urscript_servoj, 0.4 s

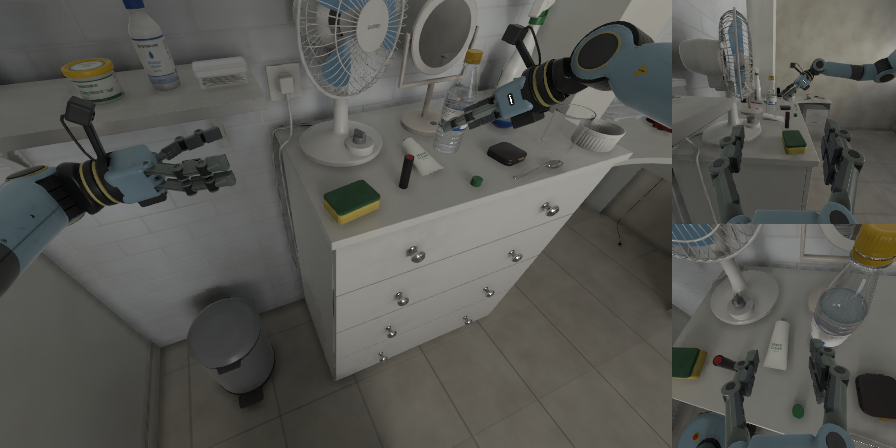R joints 6 44 88 -118 50 -20, 558 -457 1065, 71 22 -67, 25 -97 -5, 64. L joints 36 -2 39 93 -88 75, 552 -11 1107, 3 -100 8, -100 -2 0, 92. Torso joints 654. Head -21 46. Camera 145 -30 1334, 65 -25 -72, -37 -93 0
servoj([0.1115, 0.7622, 1.5370, -2.0666, 0.8646, -0.3566]) # right
rq_move(98) # right
servoj([0.6338, -0.0376, 0.6858, 1.6278, -1.5368, 1.3168]) # left
rq_move(30) # left
set_torso([0.654])
set_head([-0.3748, 0.8045])

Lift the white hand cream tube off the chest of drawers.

servoj([0.3625, 0.4621, 1.3935, -2.6059, 1.1163, -0.1533]) # right
